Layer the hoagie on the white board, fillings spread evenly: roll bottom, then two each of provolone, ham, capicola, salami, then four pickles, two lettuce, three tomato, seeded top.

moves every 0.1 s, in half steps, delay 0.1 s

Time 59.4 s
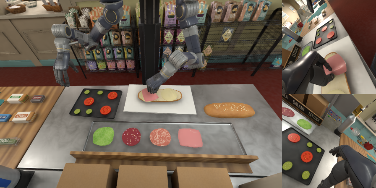C548 R399616388500600500489500401096t515488623i521606624m504606625r487607622l472604602e400610477 L513642382500600500598500522010t515472625i515435626m507458571r490459563l479461557e584627435

L509498505t500504500i500496499m500500502r500501503l500500502
L508498502t500501500m500499502
L508500502
hold
hold
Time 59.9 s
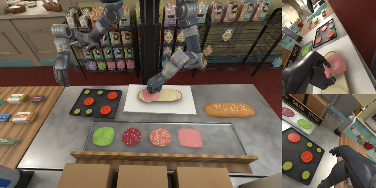C548 R399616388500600500489500401096t515488623i521606624m504606625r487607622l472604602e400610477 L515642382500600500598500522017t515476625i515430625m507457574r490460566l478461559e584627436

hold
L503482499500490500500t500494500i500505500
L507466495500478500500
L517460478500470500500i500505500
L527462460500466500500t500495500i500505500
L539474444500462500500t500496500i500505500
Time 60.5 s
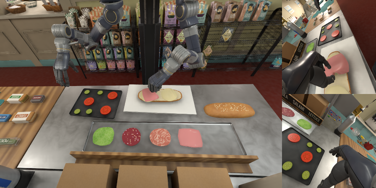C548 R399616388500600500489500401096t515488623i521606624m504606625r487607622l472604602e400610477 L516636380500600500594500535010t515471625i515435625m507456574r490460566l478461559e584627434

L548490433500462500500t500495500i500505500
L551498428499462502500t500495500i501505500e514486487
L549498427497462501500t500499500i500502500
L550498430498462499500t500492497i501509497m500500499r500500499
L550500430498462499500t500498500i500502500m499500500r500499500
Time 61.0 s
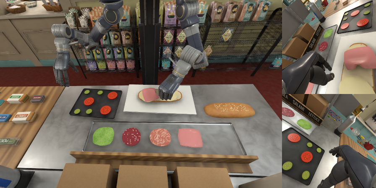C548 R399616388500600500489500401096t515488623i521606624m504606625r487607622l472604602e400610477 L528633361499600500575500566000t515464625i516442626m507456574r490460566l478461559e587623429

L548500429500462500500t500493498i501507498m500500499r500500499
L548498429500462500500t501487495i502512495m500500497r500500497l501500497
L548498429498462499500t500502501i500498501m500500501r500500501l501500501
L550500430498462499500t500501500i500500501m500500499r500499500l501500500
L549504431498462499500m500500498r500499499l500500499
